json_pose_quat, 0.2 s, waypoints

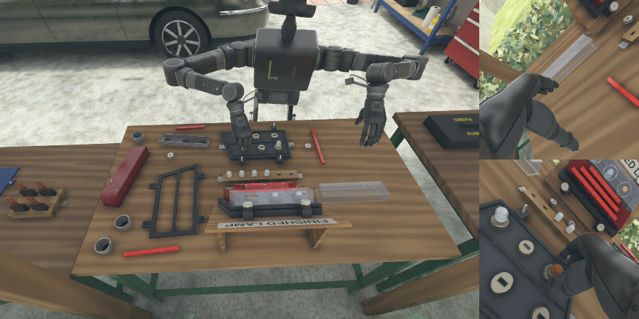R 492 -151 56, -1 2 -100, 92 39 0, 15, tips 15 25 124, 15 68 126, 6 43 74, -10 40 66, -21 39 59. L 463 300 136, 0 0 -100, -100 1 0, 96, tips 15 12 123, 21 -106 124, 4 -106 125, -13 -107 122, -28 -104 102. Base. Camera 1169 -103 783, -63 -7 -77, -10 100 -1
{"right": {"position": [0.492, -0.151, 0.056], "rotation": [0.007, -0.552, -0.834, -0.005], "gripper": 0.015, "thumb": [0.015, 0.025, 0.124], "index": [0.015, 0.068, 0.126], "middle": [0.006, 0.043, 0.074], "ring": [-0.010, 0.040, 0.066], "little": [-0.021, 0.039, 0.059]}, "left": {"position": [0.463, 0.300, 0.136], "rotation": [0.002, 0.704, -0.710, 0.000], "gripper": 0.096, "thumb": [0.015, 0.012, 0.123], "index": [0.021, -0.106, 0.124], "middle": [0.004, -0.106, 0.125], "ring": [-0.013, -0.107, 0.122], "little": [-0.028, -0.104, 0.102]}, "base": [0.000, 0.000, 0.000]}

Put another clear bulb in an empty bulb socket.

{"right": {"position": [0.493, -0.151, 0.071], "rotation": [0.008, -0.552, -0.834, -0.001], "gripper": 0.016, "thumb": [0.015, 0.026, 0.124], "index": [0.015, 0.067, 0.125], "middle": [0.006, 0.044, 0.074], "ring": [-0.010, 0.040, 0.065]}, "left": {"rotation": [0.001, 0.707, -0.707, -0.001]}}
